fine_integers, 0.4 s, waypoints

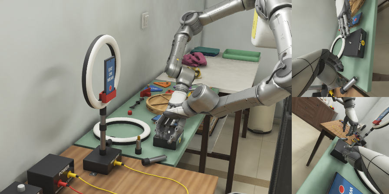R 415 150 815, 2 10 -99, 18 98 10, 40, tips 30 105 101, 29 155 105, 5 165 111, -19 157 105. L 408 422 865, 29 31 -91, -74 67 -1, 32, tips 15 -27 134, 25 -74 135, 7 -75 135, -11 -75 131. Base. Camera 173 1708 1490, 23 -91 -33, -97 -26 4
41483,14966,81548,2808,31176,1595,3955,3043,10455,10107,2882,15518,10487,479,16542,11055,-1935,15675,10508,40814,42153,86545,-11126,24902,2368,3162,1462,-2675,13445,2506,-7442,13503,671,-7471,13525,-1116,-7498,13131,0,0,0

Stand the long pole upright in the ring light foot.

41485,14963,81548,2807,31173,1589,3916,3028,10457,10106,2886,15528,10500,461,16480,11129,-1956,15664,10504,40582,43615,85611,-10681,24540,2668,3143,1439,-2675,13444,2504,-7451,13501,669,-7491,13532,-1111,-7502,13180,-7,-7,0
